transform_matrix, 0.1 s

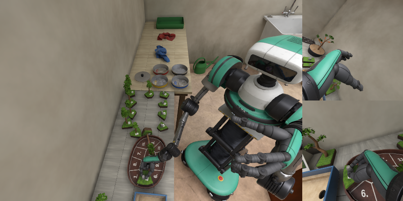R 688 -98 85, 68 37 -64, 47 -88 -1, 5, tips 16 31 124, 16 59 126, 7 45 63, -10 43 56, -22 41 51. L 524 131 681, 61 -79 -2, -79 -60 -13, 96, tips 15 12 123, 21 -106 124, 4 -106 125, -13 -107 122, -28 -104 102. Base. Camera 763 171 1001, -34 -58 -74, -83 56 -5
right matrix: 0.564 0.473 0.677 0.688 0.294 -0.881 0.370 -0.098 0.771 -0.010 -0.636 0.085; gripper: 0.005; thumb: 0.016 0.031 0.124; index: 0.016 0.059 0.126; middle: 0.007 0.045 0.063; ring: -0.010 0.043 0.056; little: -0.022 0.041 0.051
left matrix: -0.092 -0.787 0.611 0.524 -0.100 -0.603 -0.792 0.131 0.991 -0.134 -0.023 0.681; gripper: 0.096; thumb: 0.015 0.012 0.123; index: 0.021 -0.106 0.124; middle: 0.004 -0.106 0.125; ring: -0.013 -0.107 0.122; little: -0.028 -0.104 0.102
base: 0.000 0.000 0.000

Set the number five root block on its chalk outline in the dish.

right matrix: 0.565 0.473 0.676 0.688 0.294 -0.881 0.371 -0.097 0.771 -0.011 -0.636 0.080; gripper: 0.000; thumb: 0.017 0.043 0.121; index: 0.017 0.047 0.121; little: -0.021 0.041 0.051
left matrix: -0.092 -0.787 0.610 0.524 -0.100 -0.603 -0.792 0.130 0.991 -0.134 -0.023 0.681
